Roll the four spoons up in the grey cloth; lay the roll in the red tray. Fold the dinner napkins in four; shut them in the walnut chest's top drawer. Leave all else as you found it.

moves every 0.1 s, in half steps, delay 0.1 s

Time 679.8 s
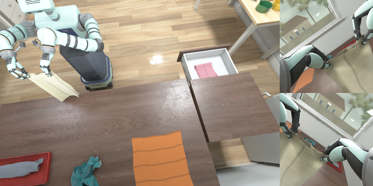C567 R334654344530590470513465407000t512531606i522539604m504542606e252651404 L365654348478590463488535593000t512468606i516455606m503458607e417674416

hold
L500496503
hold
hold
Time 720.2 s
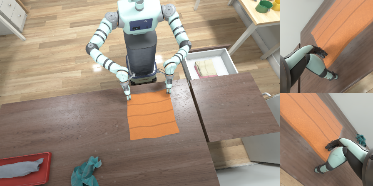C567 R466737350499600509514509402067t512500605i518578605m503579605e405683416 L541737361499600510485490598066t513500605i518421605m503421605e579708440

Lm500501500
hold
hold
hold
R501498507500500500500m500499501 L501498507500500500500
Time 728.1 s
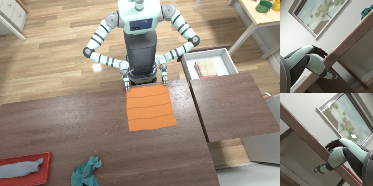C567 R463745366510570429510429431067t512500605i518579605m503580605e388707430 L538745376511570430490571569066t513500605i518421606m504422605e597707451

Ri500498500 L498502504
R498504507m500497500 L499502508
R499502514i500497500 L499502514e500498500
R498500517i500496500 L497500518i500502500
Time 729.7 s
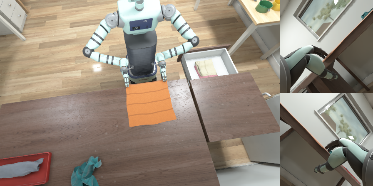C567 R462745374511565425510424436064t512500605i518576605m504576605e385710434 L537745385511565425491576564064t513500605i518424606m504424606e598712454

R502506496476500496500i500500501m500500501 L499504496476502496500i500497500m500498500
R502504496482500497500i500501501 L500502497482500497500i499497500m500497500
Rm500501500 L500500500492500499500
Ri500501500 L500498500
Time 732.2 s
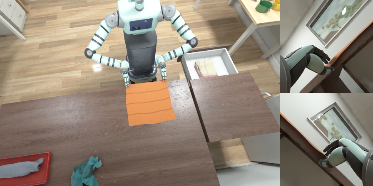C567 R463741371512549413507413452024t513520605i518559605m504553606e387714434 L537741382512548413493588548019t513480605i517447606m504449606e596714454

R500492500t500505500i500495500m500494500 L501492502t500494500i500506500m500507499
R501492502499500498500t500505500i500495500m500494500 L501492502499500498500t500494500i500507500m500506500
R501492502t500505500i500495500m500494500 L500492500t500494499i500507499m500506499
R500492500t500505500i500495500m500493499 L500492500t500494499i500508498m500506499
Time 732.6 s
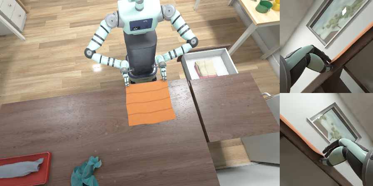C567 R463740371513548413507412453012t513526605i518554605m504548606e387713434 L537740382513548413494588547005t513473605i518454606m504456606e597713454

R500492500t500505500i500495500m500493499 L500492500498500501500t500494500m500506499
Rt500505500i500495500m500493499 Li500504499
Rt500505500i500494500m500494499 L500496503t500494500
Rt500506500i500494500m500497499 Lt500494498
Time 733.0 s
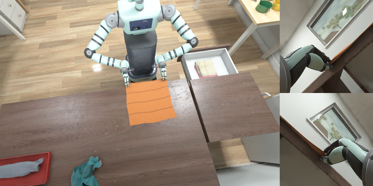C567 R463739370513548413507412453002t513531605i518548606m503543607e387713434 L537739381513547413493588547000t513470605i518458605m503460606e597713454

Rt499506499i500494499 Lt501488496i499507497m501505497
Rt500508499i500493498 Lt501483494i498511496m501507496
Rm500496498 Lt501483494
Rt501509497m500493497 Lm500507496
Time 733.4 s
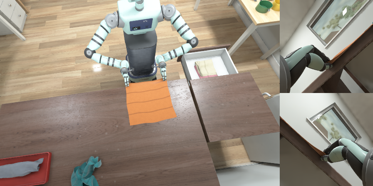C567 R463739370513548413507412453000t513533606i518544606m503544607e387713434 L537739381513547413493588547000t513469605i516459605m504460606e597713454

Rt501514495i499491497m501491496
Rt501518493i498488496m501490495
hold
Rm501490495
hold
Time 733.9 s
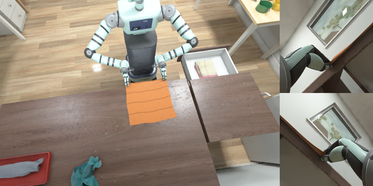C567 R463739370513548413507412453000t512533606i517543606m502543607e387713434 L537739382512547413493588547000t512469605i514460605m503461606e597713454

hold
R498494501 L500492500
R498488501503500500500 L500486500503500500500
R501478502504500502500 L500478500506500501500
R501470502507500502500 L500472503508500501500e505478493
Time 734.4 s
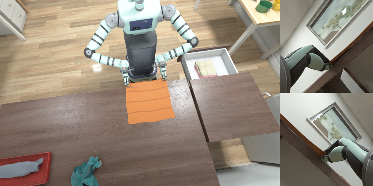C567 R463738370513549414507413451000t512534605i517543606m502541606e386712434 L537737381512549413493587548000t512469605i514460605m503461606e597713454

R501460502508500501500 L498464504508500501500e506472492
R504454502511500501500 L498454501510500502500e508468494
R504450502513502503500 L503450500513500503500e510464497
R508446504513502503500 L506446501514500501500e513460497
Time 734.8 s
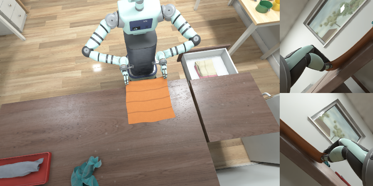C567 R463730370512556418508417445000t512534605i517543606m503540606e385707432 L537730381512555417492583555000t512469605i514460605m503461606e599707453

R514442507511500501500e504466483 L510444502513502500500e517454502
R516442510511500501500e509468482 L515442503511502501500e521448506
R521438513513502503500e517476480 L521438503513504503500
R526436515513504503500e525480477 L525436505513504503500
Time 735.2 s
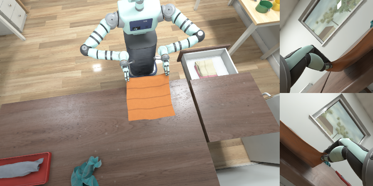C567 R466718372510563423509423437000t512534605i517543606m503540606e385700430 L540718381510563423492578563000t512469605i514460605m503461606e603697453

R530436517511504501500e531482474 L531436506511504501500
R532436517511502501500e537484472 L534438506511506501500
R535438520511502501500e544488469 L535438505511506501500
R536440522511504501500e551490468 L538440505511506501500
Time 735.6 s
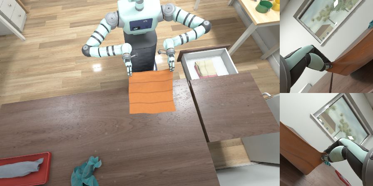C567 R473705375508570429508429430000t512534605i517543606m503540606e391695424 L546705382506570429494571570000t512469605i514460605m503461606e609682459

R539442522511504501500e561490467 L541442505510506500500
R543444524508504501500e568490467 L544442505510506500500
R546446527508506501500e575492469 L545446507510508500500
R546446527508506501500e581488472 L546446506508508501500
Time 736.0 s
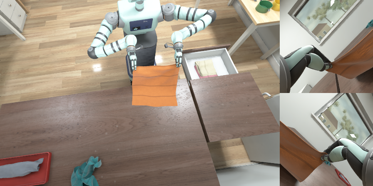C567 R482693380505576435506435425000t512534605i517543606m503540606e404693417 L556693383503576435498565576000t512469605i514460605m503461606e615670471

R547446529508504501500e580482478 L548446507508508501500
R547448529508504501500e573458481 L548448507510508500500
R547446529508504501500e558414488 L546446506510508500500
R546448530508506501500e546384499 L545448507508508501500
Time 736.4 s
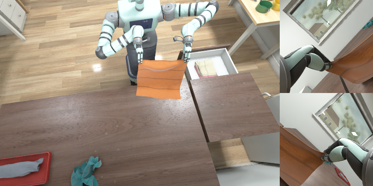C567 R493682386503580440504440420000t512534605i517543606m503540606e422687412 L566682385499580440502560580000t512469605i514460605m503461606e618663483

R547450531508506501500e542378510 L548448507507508499500
R548452533509504498500e543386521 L549452509507508499500
R550454532509504498500e546400527 L548456507507508499500
R552456532507504499500e552414532 L548458507506508498500e499500506
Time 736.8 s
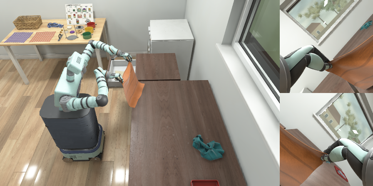C545 R455780564555583492583445488000t512534605i517543606m503540606e423768496 L471780636554583487419555519000t512469605i514460605m503461606e373767693

R477460558502504507500e470424560 L500460551503508506500e487496502
R475460558502504507500e465430563 L500462551503510506500
R475462558500504506500e462440566 L498460550503510506500
R475460558503504506500e461448564 L498460550503508506500
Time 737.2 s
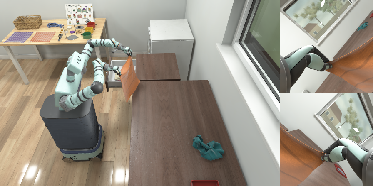C545 R450772578550586490585449485000t512534605i517543606m503540606e416749509 L472772648549586485418551526000t512469605i514460605m503461606e369766693

R476460556503504506500e465464565 L498462550503508506500
R476462556502504504500e472482567 L500462548503510506500
R479464553502504504500 L501464547502510504500
R481466550502504504500 L499464545502508504500
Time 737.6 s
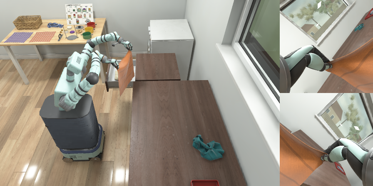C545 R446764591546588489586453481000t512534605i517543606m503540606e407739523 L472764659544588483418547532000t512469605i514460605m503461606e369765693

R482470543502504504500 L498468538502506504500
R483476533 L499476528502504504500
R488482522501502501500 L499482518
R492488512 L499486510501502501500
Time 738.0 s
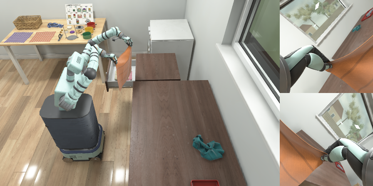C545 R442759600542590489587456478000t512534605i517543606m503540606e401737535 L472759668540590482418544536000t512469605i514460605m503461606e372765692

R494492503
hold
L497496497
hold
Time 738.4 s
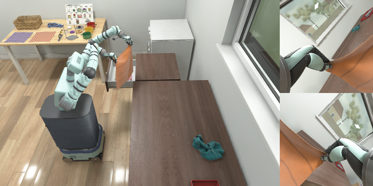C545 R442758602542590489587456478000t512534605i517543606m503540606e400737537 L472758669540590482418544537000t512469605i514460605m503461606e373764691

hold
hold
L497496497
R497498494
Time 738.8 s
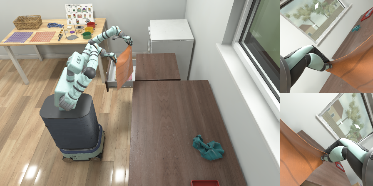C545 R442758602542590489587456478000t512534605i517543606m503540606e400737537 L472758669540590482418544537000t512469605i514460605m503461606e373764691

hold
hold
R497496497
hold
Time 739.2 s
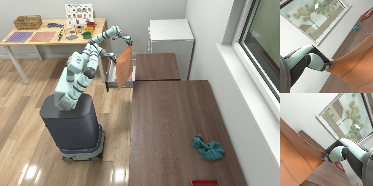C545 R442758601542590489587456478000t512534605i517543606m503540606e400737537 L472758669540590482418544537000t512469605i514460605m503461606e373764691

hold
hold
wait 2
B502500496
B505501489
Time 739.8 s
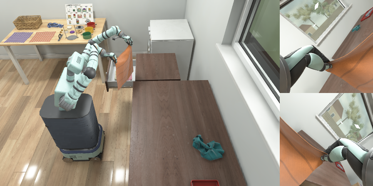C545 R442758601542590489587456478000t512534605i517543606m503540606e400737537 L472758669540590482418544537000t512469605i514460605m503461606e373764691

B509502480
L501498496 B513503472
B517504464
B521505456
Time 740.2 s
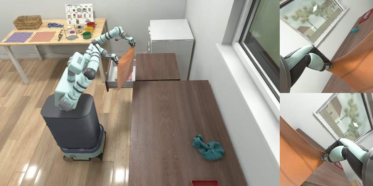C545 R447758595542590486586456473000t512534605i517543606m503540606e402737533 L481757661539590479420544542000t512469605i514460605m503461606e384764689

B524505448
B527505442
B530505437
L498496496 B532506432
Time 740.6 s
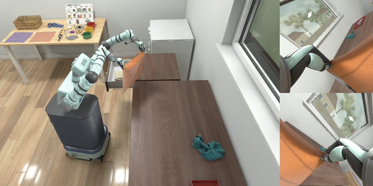C545 R461758577539590480580456460000t512534605i517543606m503539606e406737523 L504758637535590474428544554000t512469605i515460604m503460606e413764679

B534506427
B536506424
B537506422
B538506420
